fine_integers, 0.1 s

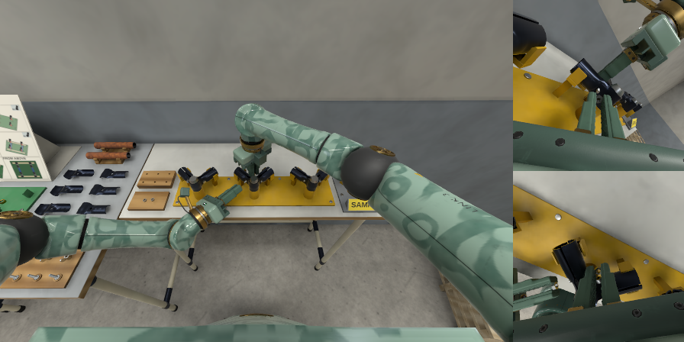R 538 10 86, 1 -1 -100, 65 -76 1, 9. L 477 64 75, 71 -70 0, -57 -57 59, 9. Base. Head 0 50. Camera 123 -1 587, 64 0 -77, 0 -100 0
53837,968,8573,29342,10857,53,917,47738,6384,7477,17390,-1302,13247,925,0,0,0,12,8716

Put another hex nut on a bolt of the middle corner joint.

53501,1364,8615,29432,10924,-14,10,48331,5846,7463,17378,-1301,13249,0,-18,20,5,17,8716
